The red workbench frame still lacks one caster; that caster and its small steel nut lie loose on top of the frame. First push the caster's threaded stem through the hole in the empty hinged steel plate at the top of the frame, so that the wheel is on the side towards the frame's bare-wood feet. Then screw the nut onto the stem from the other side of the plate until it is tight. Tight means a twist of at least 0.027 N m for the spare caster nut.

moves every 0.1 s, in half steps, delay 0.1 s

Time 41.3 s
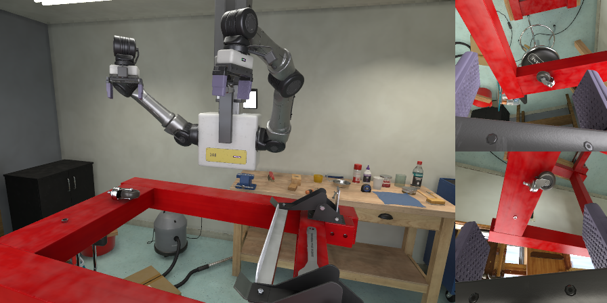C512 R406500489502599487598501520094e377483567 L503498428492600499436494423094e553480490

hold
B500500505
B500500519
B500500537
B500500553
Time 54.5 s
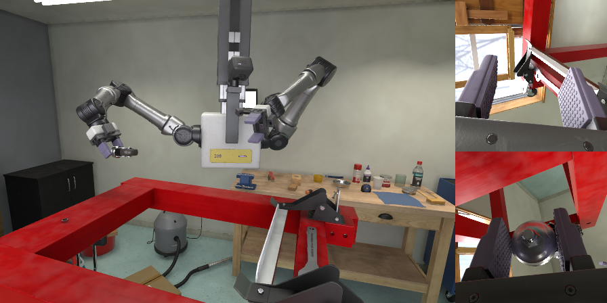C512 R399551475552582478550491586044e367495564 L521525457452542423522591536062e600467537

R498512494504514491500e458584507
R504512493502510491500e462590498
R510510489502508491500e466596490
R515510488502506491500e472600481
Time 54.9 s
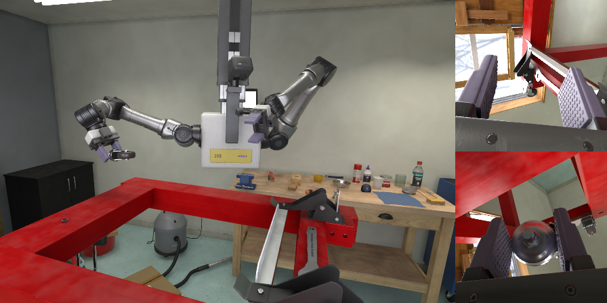C512 R399554474555579475558485580044e359512566 L521525457452542423522591536062e600466537

R517506487502504491500e478602473
R519504487502502493500e486588471
R519504487502502493500e492570471
R521502486500502494500e495556472
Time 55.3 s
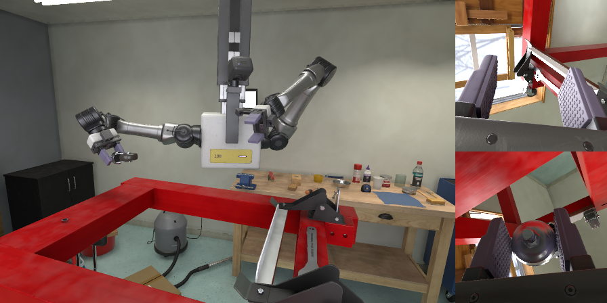C512 R403555471559577475559480578044e354533561 L521525457452542423522591536062e600467537

R525500485500500494500
R529500484502500493500
R532498481502498491500e505528465 Le502500499
R538494479500498492500e507520463
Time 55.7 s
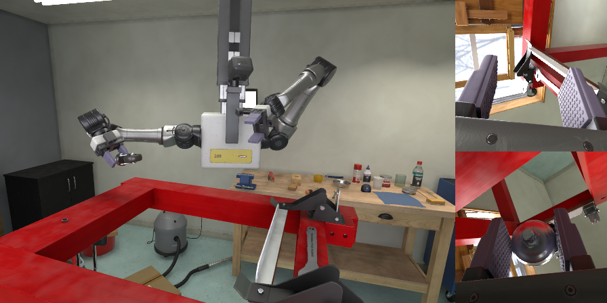C512 R409556468562574476559476578044e354544554 L521525457452542423522591536062e600467537

R546490477500496492500e507516457
R550490476502496491500e510514452
R554486477503494489500e512506451 Le501502498
R560482478503492489500e513500447
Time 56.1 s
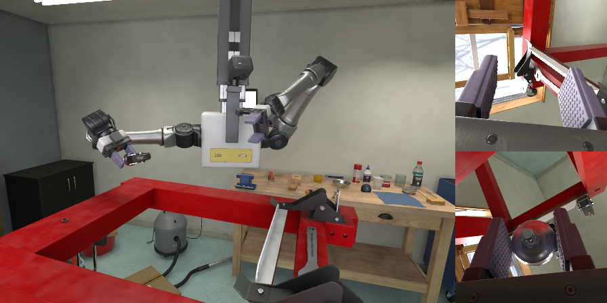C512 R418554463567571478555472579044e356548545 L521525457452542423522591536062e600466536

R567476478502492491500e517496441
R571472479502492491500e519492441
R575468480503490489500e523492440
R580464483503490489500e525486439
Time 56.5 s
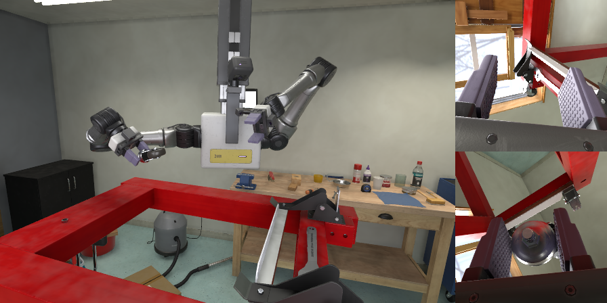C512 R433549459573566485547467581044e359547533 L521525457452542423522591536062e600467537

R583462486503490489500e528478441 Le503500495
R581460493503490489500e531476446
R578460496504490491500e532474448
R574460499502492491500e529472455
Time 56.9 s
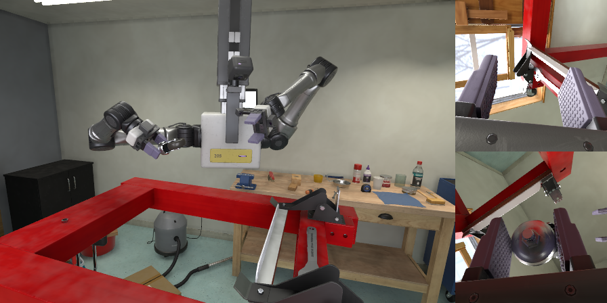C512 R451541456579561493538461584044e366543520 L521525457452542423522591536062e600467536

R569462502502492491500e527474462
R561468504502494493500e526476466
R549472505503496495500e522480473
R538476504503496495500e516484481
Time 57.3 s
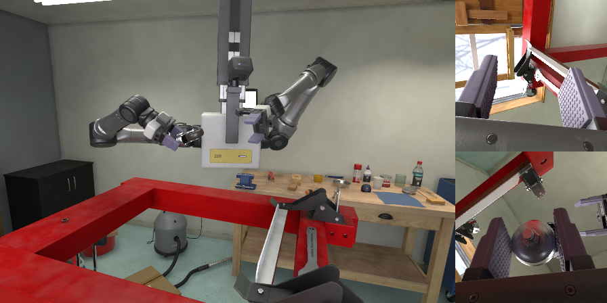C512 R465534457582557498532457585044e372538512 L521525457452542423522591536062e600467536

R524486504
R513494501
R504498501499500498500
R500498500
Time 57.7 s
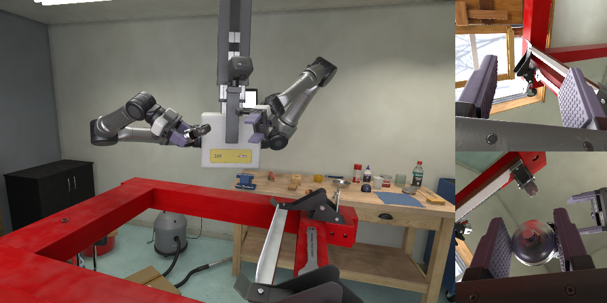C512 R470531457583556500530456585044e374535508 L521525457452542423522591536062e600467536

hold
hold
R509512487504502507500 L481506497
R522526473506502515500 L462516496e485514460
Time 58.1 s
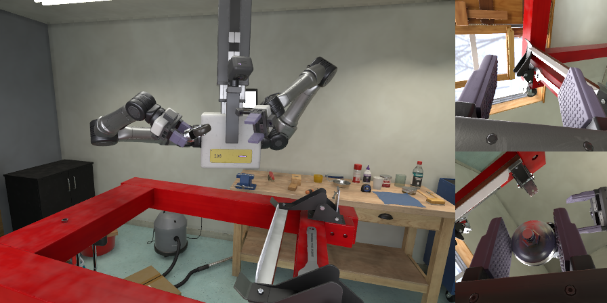C512 R470532457583556500530456585044e374535508 L520525457452542423522591536062e600467536

R535536460508504523500 L443524495e483528436
R539542452512504528500 L432530493e477538423
R537542453512504528500 L425532491e463538423
R532538458508504523500 L426534487
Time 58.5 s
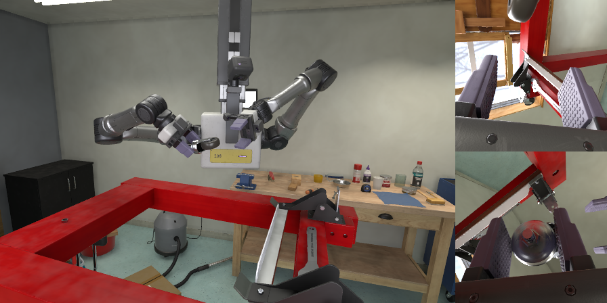C512 R477540449571570503540456580044e383532500 L507531456452542423522591536062e596472525

R525530469507504519500 L433536474
R519522476506504513500 L441536458
R511512487502502508500 L453534446
L463532446
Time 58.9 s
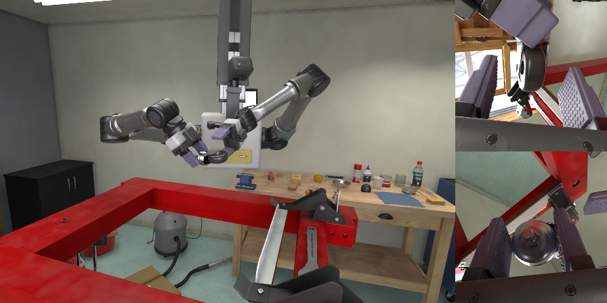C512 R482546442562578505548457577044e393530492 L494538449452542423522591536062e584478511

L471526452
L475522459
L481516468
L488512478
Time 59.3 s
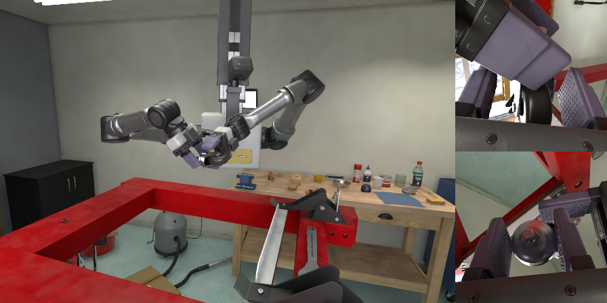C512 R483547442562579505548458577044e394530492 L487544439452542423522591536062e577485503

L493506489
hold
hold
L502500499
hold
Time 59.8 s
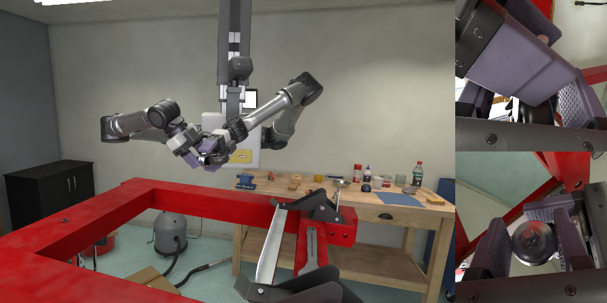C512 R483547442562579505548458577044e394530492 L486545437452542423522591536062e575487501

hold
L500500500500500500460
L500500500500500500460
L500500500500500500460
hold
L500500500500500500460
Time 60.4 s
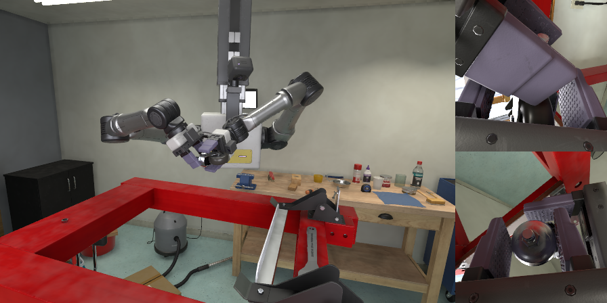C512 R482547442562579505548458577044e394530492 L486545437452542423522591536060e575487501

L500500500500500500460
L500500500500500500490
L500500500500500500490
L500500500500500500490
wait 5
R500498500500500500511
hold
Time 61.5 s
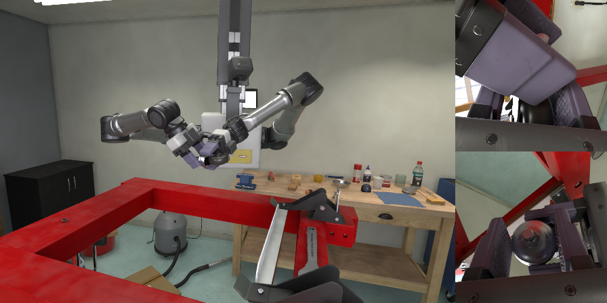C512 R482547442562579505548458577044e394530492 L486545437452542423522591536044e575487501

hold
hold
hold
hold
R493492498
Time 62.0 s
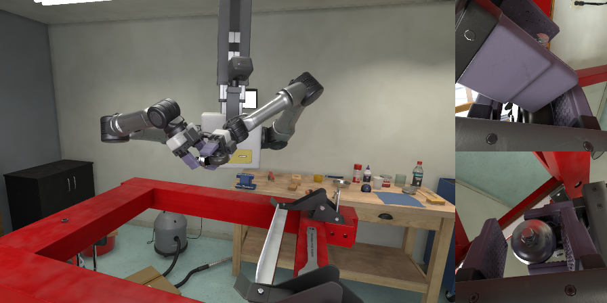C512 R482546442562579505548458577054e394530492 L486545437452542423522591536044e575487501

R481478499
R459468494498496501500
R437472488497490503500 L500498500
R416492481494482508500
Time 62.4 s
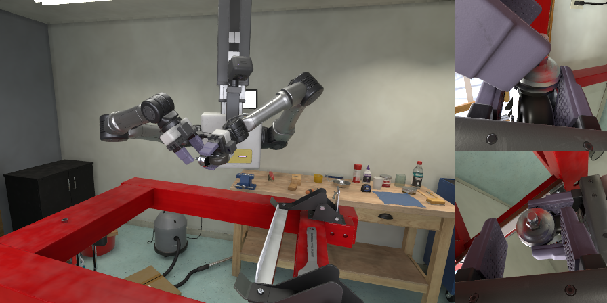C512 R476542441561579505546459578055e392529493 L486545437452542423522591536044e575487501

R401520477491474513500e476504519
R393540473490470515500 L510498499503498497500e495484512
R393544471488468516500 L524500498508494492500e490468525
R395546470488468516500 L544502494517492485500e491460536
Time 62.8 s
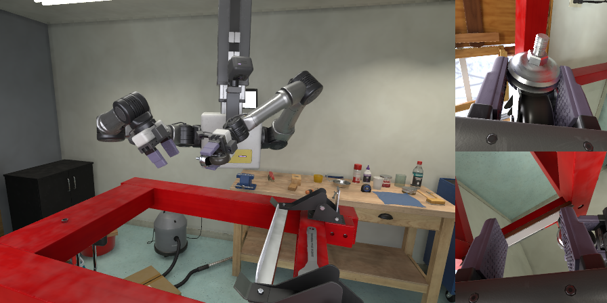C512 R455546436552585510534468589055e388529496 L488545437454544423523590538044e574486502

R395546470488468516500 L562504492523490479500e496456538
R399544469486466518500 L576502490527486476500e502460537
R407540469486464518500 L580502491527484476500e517478524
R415536469486464518500 L585504492529484476500e544506503
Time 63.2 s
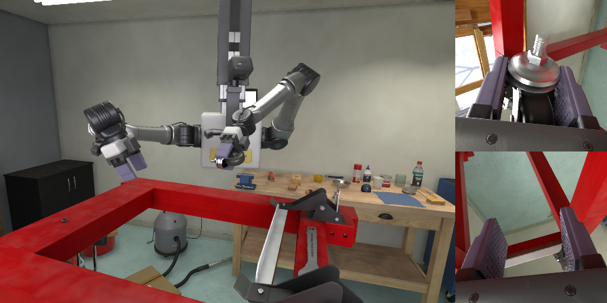C512 R433556430539591513513480597055e385532497 L501546435468563429532578554044e574478509

R418534466485460521500 L591504492534484472500e568534482
R417532462483458521500 L597504493537484469500e565540479
R419532462483456521500 L600504494537484469500e545534484
R422530463483458521500 L600502494535484468500e535532482
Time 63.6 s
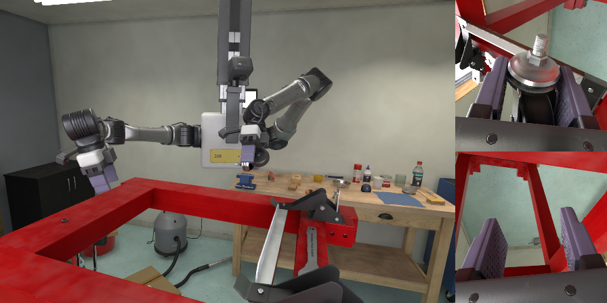C512 R415563422523597512486491599055e387533496 L521547434491583445538554575044e585482507

R430528463483460521500 L599500492535482468500
R437524467486464518500 L595498493533482470500
R447522473488470516500 L585498494530484473500e510526483
R454518477489476513500 L576500496528486474500e507528481
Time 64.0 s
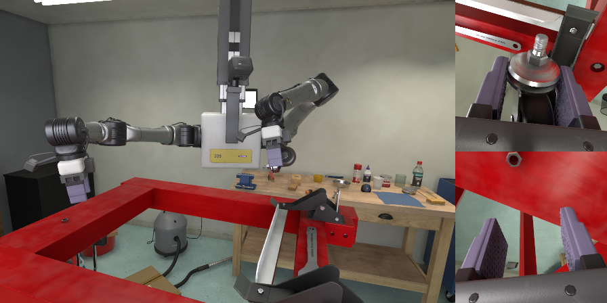C512 R400568415507600505460498591055e390534494 L542547432515593468537525590044e590487505

R464514481492482510500 L565500495523488477500
R476508486494486508500 L553498496518490483500
R488504493 L543498497515492486500e503520489
L531498498511494489500e505520488
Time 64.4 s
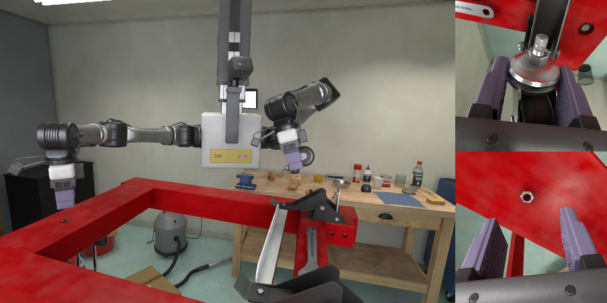C512 R393571412500600500448500586055e391534493 L555547432530594485531505595044e591492502

R500500500500500500500 L516500498
hold
hold
hold
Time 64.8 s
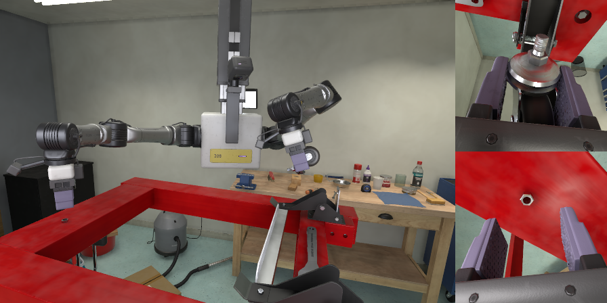C512 R393571412500600500448500586055e391534493 L557547431534593489530500595044e592494500

R498516494500484500475 L500498500
R498532492500468500500
R498544492500464500500
R497546495500470500500
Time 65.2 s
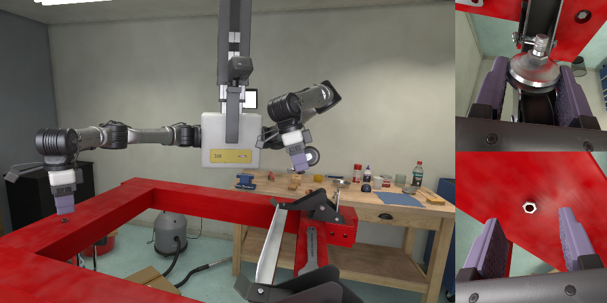C512 R393576411500600500436500577048e392536492 L558547432534593489530500595044e592494500

R497540497500482500500
R499528498
R500514500
hold
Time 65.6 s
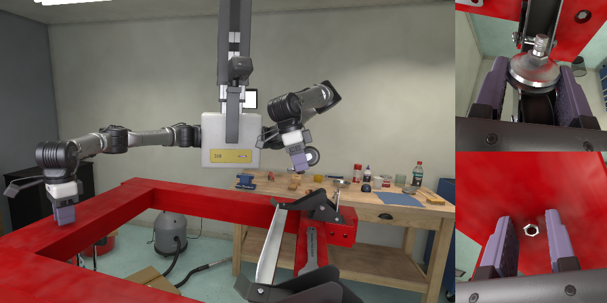C512 R392583410500600500428500569030e392540492 L557547432534593489530500595044e592494500

R500500500
hold
R500500500500500500470
R500500500
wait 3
